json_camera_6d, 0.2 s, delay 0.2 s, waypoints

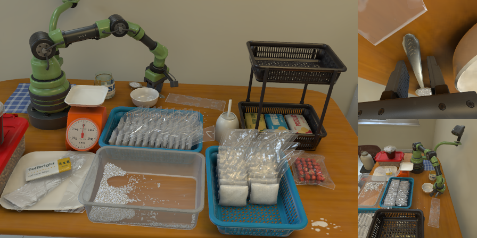R -102 -119 1536, -19 76 63, -58 43 -69, 32. Camera 762, 3 -84 -55
{"arm": {"position": [-0.102, -0.119, 1.536], "rotation": [0.794, 0.492, -0.357, -0.578, 0.429, -0.694], "gripper": 0.032}}

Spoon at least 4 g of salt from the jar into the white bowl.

{"arm": {"position": [-0.102, -0.117, 1.537], "rotation": [0.785, 0.498, -0.367, -0.591, 0.425, -0.686], "gripper": 0.026}}
